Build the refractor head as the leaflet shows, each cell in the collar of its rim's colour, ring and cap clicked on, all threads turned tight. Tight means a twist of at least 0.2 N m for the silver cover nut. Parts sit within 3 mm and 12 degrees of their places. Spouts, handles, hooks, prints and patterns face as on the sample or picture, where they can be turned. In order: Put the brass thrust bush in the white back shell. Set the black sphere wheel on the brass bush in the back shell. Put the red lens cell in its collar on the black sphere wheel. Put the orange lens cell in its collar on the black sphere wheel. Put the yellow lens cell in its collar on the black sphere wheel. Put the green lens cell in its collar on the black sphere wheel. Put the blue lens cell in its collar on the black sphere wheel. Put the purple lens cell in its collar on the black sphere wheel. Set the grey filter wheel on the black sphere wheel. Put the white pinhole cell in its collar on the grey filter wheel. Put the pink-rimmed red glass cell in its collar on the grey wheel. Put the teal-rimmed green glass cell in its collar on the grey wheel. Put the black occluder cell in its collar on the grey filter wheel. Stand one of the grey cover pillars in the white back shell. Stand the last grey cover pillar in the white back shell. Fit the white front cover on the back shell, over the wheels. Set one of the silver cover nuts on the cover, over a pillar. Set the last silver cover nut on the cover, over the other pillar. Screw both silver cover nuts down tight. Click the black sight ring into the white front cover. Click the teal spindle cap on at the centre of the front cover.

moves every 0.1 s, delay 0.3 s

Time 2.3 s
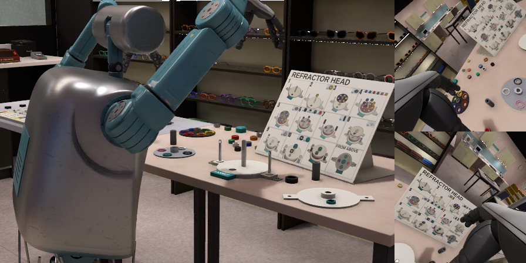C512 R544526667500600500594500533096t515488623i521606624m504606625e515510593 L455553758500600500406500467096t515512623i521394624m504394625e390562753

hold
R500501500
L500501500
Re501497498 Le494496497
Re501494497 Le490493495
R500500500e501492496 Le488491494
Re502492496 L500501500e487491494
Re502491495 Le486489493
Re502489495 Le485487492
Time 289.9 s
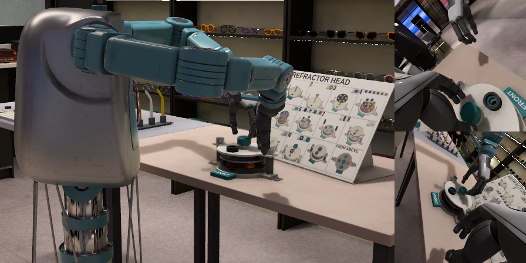C512 R543586618500600500508500600032t515523625i524570626m506570625e503530535 L535589677499600500427500569044t515483624i524424625m506424625e486523757

Lt500496500i500506500m500505500
Lt500496500m500504500
Lt500498499i500503499m500503499
Lt501491497i499505498m500505498
Lt500499500i500501500m500501500
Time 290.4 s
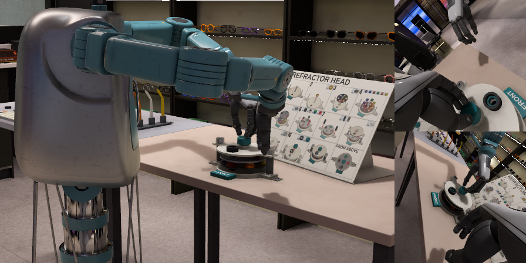C512 R543586618500600500508500600032t515523625i524570626m506570625e503530535 L535589677499600500428500569016t515468625i524438626m506437625e486523757

hold
Li501498501
hold
hold
L500502500
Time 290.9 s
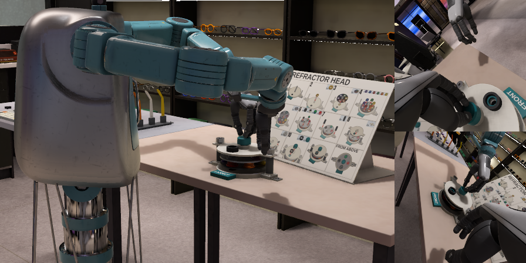C512 R543586618500600500508500600032t515523625i524570626m506570625e503530535 L535589677499600500428500569011t515466624i524440625m506440625e486523757

L500504500
L500506500
L499508501
L499510502
L498512503m500498501
L498514503
L498515503
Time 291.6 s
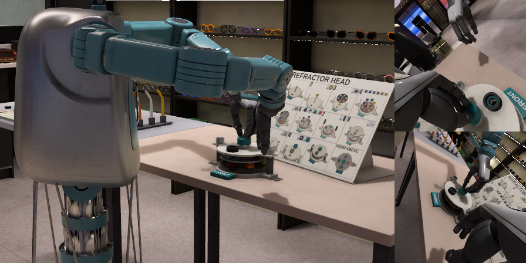C512 R543586618500600500508500600032t515523625i524570626m506570625e503530535 L535590677500600500428501569011t515467625i524441625m506441625e486523757

L498516503
L498515503t500498499i500498501m501497501
L498512502e502500498
L499507502
L500502501m500497502
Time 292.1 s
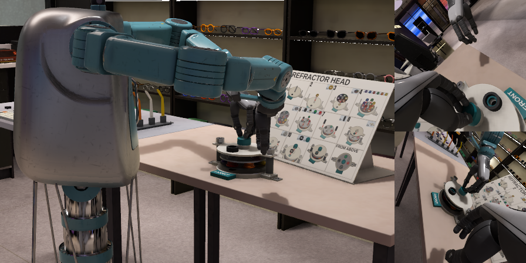C512 R543586617500600500508500600032t515523625i524570626m506570625e503530535 L535590677501600499428502569011t515468625i524441625m506441625e485524757

L500497500t500498500i500498501
L501496500t500500501i500498501m500497501
Li500500501m500499500
L500500500t500501500i500501499m500501499
Lm500502499
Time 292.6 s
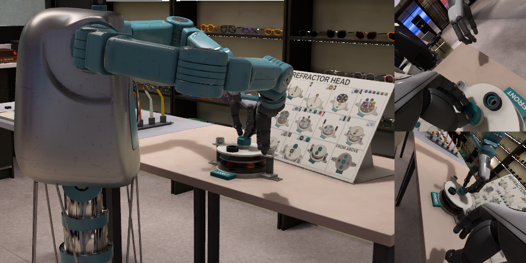C512 R543586618500600500508500600032t515523625i524570626m506570625e503530535 L535589677500600500427500569012t515466624i524439626m507438626e486522757

L500499500i500501499
L500489500
L499479501t500504500i500496500m500497500
L496475509t500509500i500491500m500491500
L492477519t500514500i500486500m500486500
L487482533t500517500i500483500m500483500
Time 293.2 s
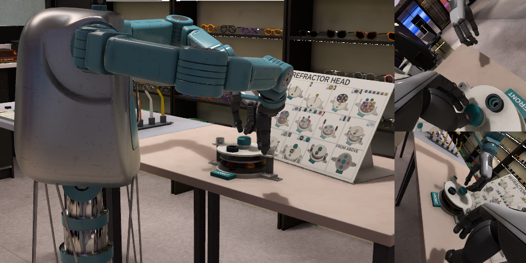C512 R543586618500600500508500600032t515523625i524570626m506570625e503530535 L535584677500600500427500569013t515467624i524439625m507439625e485519757

L482486544t500518500i500482500m500482500e459495530
L480488549500500500500t500519500i500482500m500482500e452498531
L480489548t500519500i500482500m500483500e450501527
L482490542500500500500t500513500i500488500
L485492535
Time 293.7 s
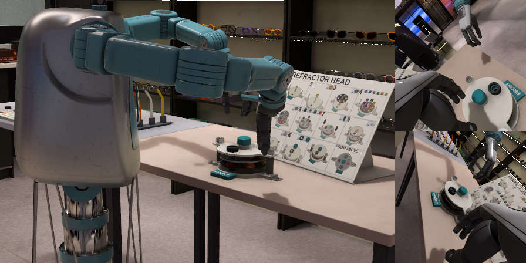C512 R543586618500600500508500600032t515523625i524570626m506570625e503530535 L529575693500600500427500569055t515487624i524418625m507418625e473516767

L490496525
L495496516
L498498507
hold
hold
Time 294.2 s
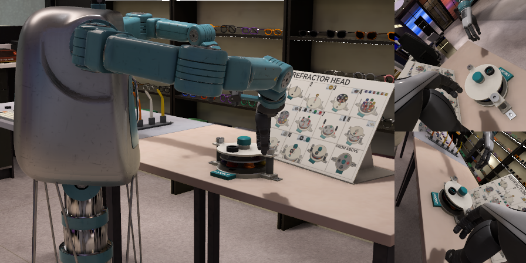C512 R543586618500600500508500600032t515523625i524570626m506570625e503530536 L521571712500600500428500569085t515503624i524403625m507404625e451518777

hold
hold
hold
hold
hold
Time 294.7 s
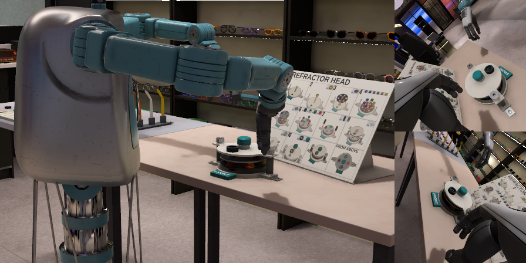C512 R543586618500600500508500600032t515523625i524570626m506570625e503530536 L521571713500600500427500569085t515503624i524403625m507404625e450518777

hold
hold
hold
hold
hold
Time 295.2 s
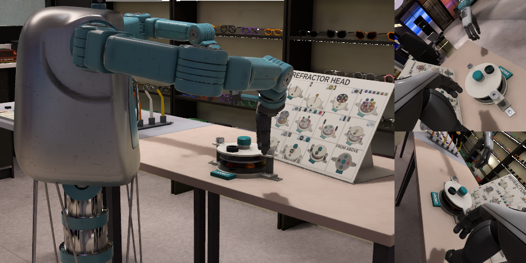C512 R543586618500600500508500600032t515523625i524570626m506570625e503530536 L521571713500600500427500569085t515503624i524403625m507404625e450518777

done
